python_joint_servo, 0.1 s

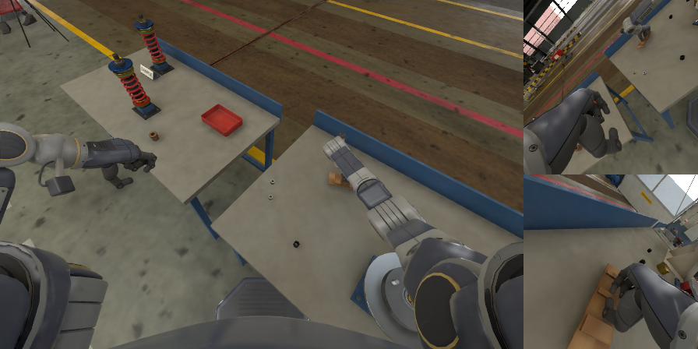R joints 21 45 -54 35 1 -88 120, 534 -370 17, -1 -5 -100, -25 -97 5, 1, tips 18 33 107, 18 56 108, 6 44 64, -10 41 57, -22 41 51. L joints 93 64 -74 114 90 -82 -30, 380 309 311, 0 0 -100, -71 71 0, 17, tips 17 -24 107, 17 -69 107, 7 -43 74, -10 -40 66, -21 -39 59. Torso joints 728. Base. Head 0 57. Camera 103 1 755, 54 0 -84, 0 -100 0
right.servo_j([0.372, 0.788, -0.949, 0.603, 0.024, -1.530, 2.097])
right.gripper.move(0.001)
right.move_thumb(0.018, 0.033, 0.107)
right.move_index(0.018, 0.056, 0.108)
right.move_middle(0.006, 0.044, 0.064)
right.move_ring(-0.010, 0.041, 0.057)
right.move_little(-0.022, 0.041, 0.051)
left.servo_j([1.628, 1.113, -1.287, 1.983, 1.563, -1.429, -0.525])
left.gripper.move(0.017)
left.move_thumb(0.017, -0.024, 0.107)
left.move_index(0.017, -0.069, 0.107)
left.move_middle(0.007, -0.043, 0.074)
left.move_ring(-0.010, -0.040, 0.066)
left.move_little(-0.021, -0.039, 0.059)
torso.move(0.728)
base.move(0.000, 0.000, 0.000)
head.move(0.002, 0.999)

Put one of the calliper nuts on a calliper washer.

right.servo_j([0.432, 0.773, -0.959, 0.684, 0.006, -1.570, 2.068])
right.gripper.move(0.000)
right.move_thumb(0.018, 0.039, 0.104)
right.move_index(0.020, 0.049, 0.105)
right.move_middle(0.006, 0.045, 0.064)
right.move_ring(-0.010, 0.042, 0.057)
right.move_little(-0.021, 0.041, 0.051)
left.servo_j([1.628, 1.113, -1.287, 1.984, 1.562, -1.429, -0.525])
left.move_ring(-0.010, -0.040, 0.065)
